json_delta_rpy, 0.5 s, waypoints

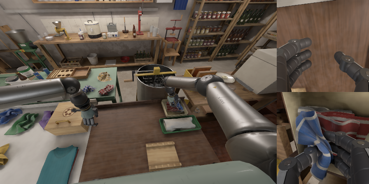R 617 -412 67, 0 -45 -89, -2 89 -45, 4, tips 0 -7 143, 23 10 145, 0 15 147, -23 9 145. L 466 257 186, -1 0 -100, 98 -18 0, 40, tips 0 30 145, 23 -28 147, 0 -28 147, -23 -28 147. Base. Camera 136 -8 779, 68 -8 -73, -11 -99 0

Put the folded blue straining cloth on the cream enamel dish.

{"right": {"position": {"x": -0.1, "y": 3.4, "z": -9.0}, "rotation": {"roll": 9.6, "pitch": -0.2, "yaw": 0.0}, "grip": 0.00, "thumb": {"thumb_x": 0.0, "thumb_y": 7.0, "thumb_z": -3.3}, "index": {"index_x": 0.0, "index_y": -2.0, "index_z": -0.8}, "middle": {"middle_x": 0.0, "middle_y": -7.2, "middle_z": -2.7}, "ring": {"ring_x": 0.0, "ring_y": -1.2, "ring_z": -0.6}}, "left": {"position": {"x": 0.0, "y": -0.1, "z": 0.1}, "thumb": {"thumb_x": 0.0, "thumb_y": 0.1, "thumb_z": -0.1}, "index": {"index_x": 0.0, "index_y": 0.4, "index_z": -0.1}, "middle": {"middle_x": 0.0, "middle_y": -0.1, "middle_z": -0.1}, "ring": {"ring_x": 0.0, "ring_y": -0.1, "ring_z": -0.1}}, "base": {"forward": 0.2, "left": -0.1, "turn_left": 0.0}}
